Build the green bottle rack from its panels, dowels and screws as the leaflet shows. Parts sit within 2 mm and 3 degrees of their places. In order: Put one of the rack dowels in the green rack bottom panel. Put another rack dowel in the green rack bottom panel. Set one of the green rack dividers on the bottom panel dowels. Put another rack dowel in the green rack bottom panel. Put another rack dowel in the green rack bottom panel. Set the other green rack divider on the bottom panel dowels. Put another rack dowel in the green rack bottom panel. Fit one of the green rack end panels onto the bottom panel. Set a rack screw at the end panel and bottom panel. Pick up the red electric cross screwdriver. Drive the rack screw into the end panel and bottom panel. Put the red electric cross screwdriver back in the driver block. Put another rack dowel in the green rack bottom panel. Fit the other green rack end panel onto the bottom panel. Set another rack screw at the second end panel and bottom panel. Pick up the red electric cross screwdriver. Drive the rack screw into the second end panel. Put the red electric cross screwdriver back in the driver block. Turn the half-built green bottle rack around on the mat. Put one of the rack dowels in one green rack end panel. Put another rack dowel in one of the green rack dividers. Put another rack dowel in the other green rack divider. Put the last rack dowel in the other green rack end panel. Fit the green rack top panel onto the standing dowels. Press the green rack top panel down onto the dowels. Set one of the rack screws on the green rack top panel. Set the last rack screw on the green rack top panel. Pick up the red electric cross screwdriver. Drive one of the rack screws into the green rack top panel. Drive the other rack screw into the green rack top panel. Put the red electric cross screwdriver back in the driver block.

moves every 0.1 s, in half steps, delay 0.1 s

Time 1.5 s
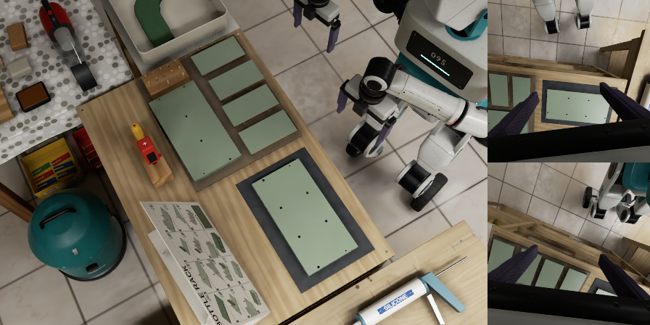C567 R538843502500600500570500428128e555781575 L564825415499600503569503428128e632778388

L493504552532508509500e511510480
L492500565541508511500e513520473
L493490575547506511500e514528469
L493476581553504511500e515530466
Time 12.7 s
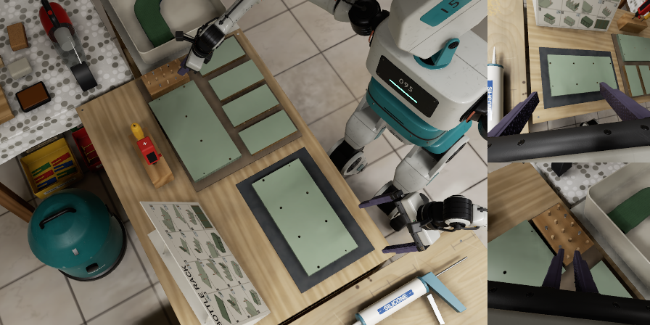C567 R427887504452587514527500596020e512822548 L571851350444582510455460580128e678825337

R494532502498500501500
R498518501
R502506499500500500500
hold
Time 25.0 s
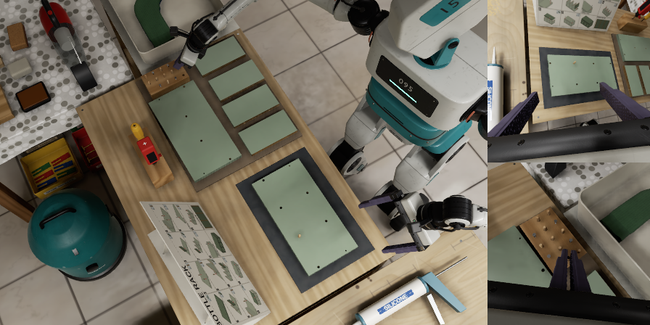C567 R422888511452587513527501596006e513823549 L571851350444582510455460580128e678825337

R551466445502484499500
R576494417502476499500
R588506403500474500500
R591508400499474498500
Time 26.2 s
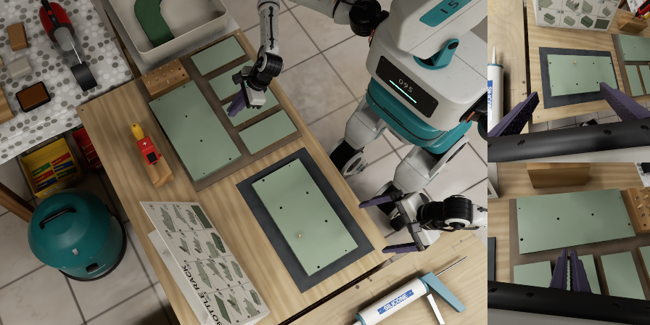C567 R473883456451586488475500597006e507825539 L571851350444582510455460580128e678825337

R592508402500474500500
R594508401500474500500
R592506402499472498500
R592506402499472498500
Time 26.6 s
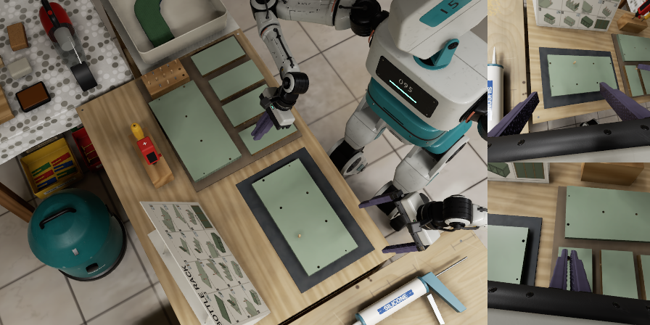C567 R493885434455586478456499590006e500830520 L571851350444582510455460580128e678825337

R592506402498472501500
R592506402498472501500
R592506402499474498500
R592506404499474498500
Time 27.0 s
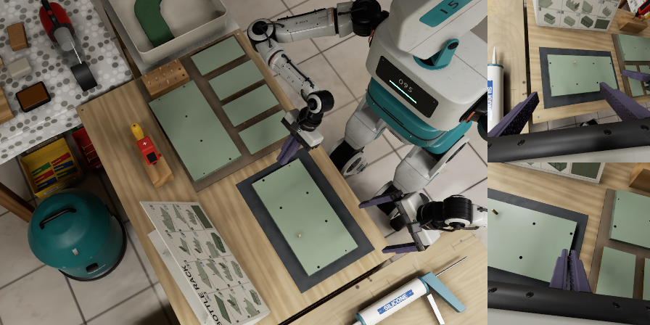C567 R514886413461587469438500578006e499835496 L571851350444582510455460580128e678825337

R592506404498472501500
R592504404498472501500
R589506407500474500500
R581504415499476498500
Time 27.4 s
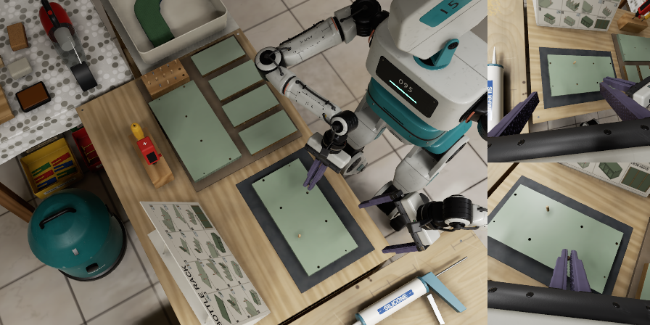C567 R534887391468587462423499564006e505837471 L571851350444582510455460580128e678825337

R562504436498480499500
R540502459498486499500
R519502480
R505500494
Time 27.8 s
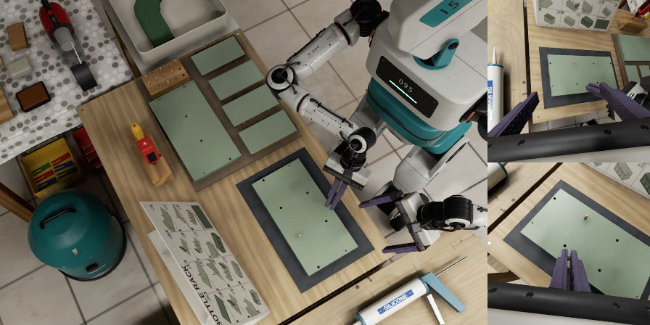C567 R548888377474587458415500552006e513837458 L571851350444582510455460580128e678825337

hold
hold
hold
R491508484
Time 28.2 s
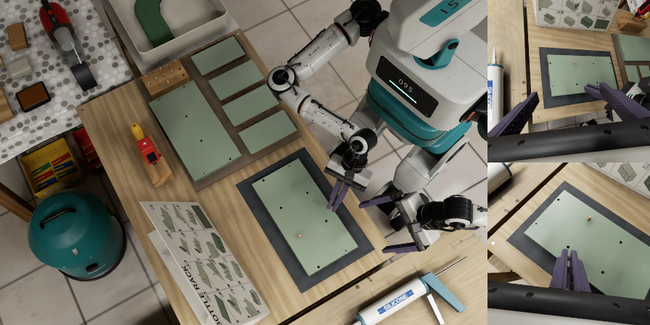C567 R549888376474587457414500552006e513837458 L571851350444582510455460580128e678825337

R483514470
R482522466
R485524469499500502500
R490520480
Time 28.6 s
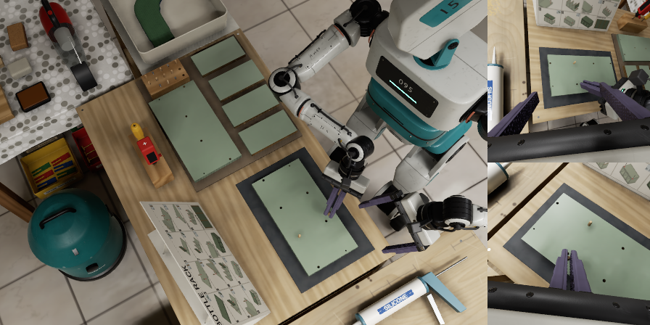C567 R546891371475587458415500552006e514838456 L571851350444582510455460580128e678825337

R496516493
R498516501
R500518500
R502512499
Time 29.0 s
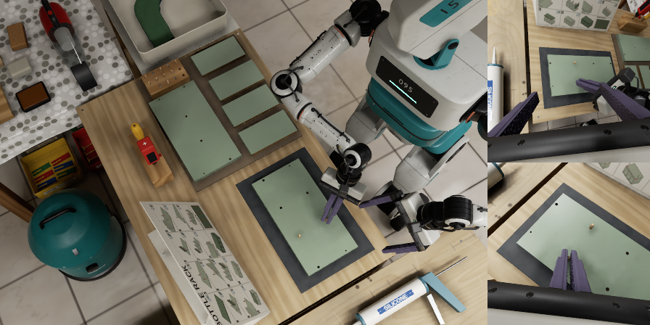C567 R545895368473586457415500552006e515839456 L571851350444582510455460580128e678825337

hold
hold
R499514498501500498500
R499522498
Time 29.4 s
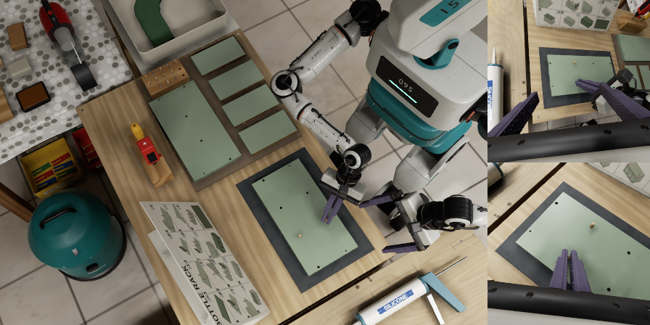C567 R545896368473586457415500552006e515840456 L571851350444582510455460580128e678825337

R499528496
R498532494504500499500
R496528495
R499524496
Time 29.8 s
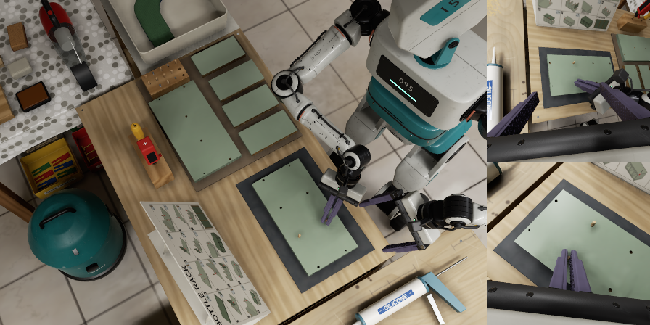C567 R545898368474587458415500552006e516841456 L571850350444582510455460580128e678825337

R499510498499498498500
R500498500498498501511
R502496499
R502494499
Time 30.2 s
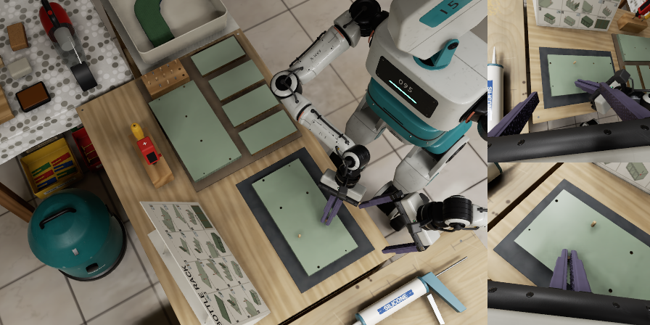C567 R545898368474586457414500551006e515841456 L571851349444582510455460580128e678825337

hold
hold
hold
R499478502
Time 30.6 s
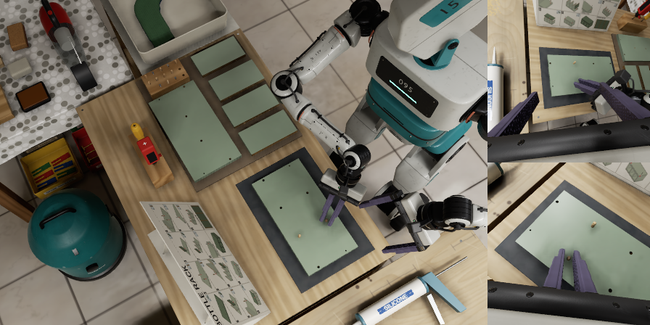C567 R545897368474586457414500551017e515840456 L571851350444582510455460580128e678825337

R493456511501502498500
R469462545505508494500
R445480581508512491510
R431494604511514488500
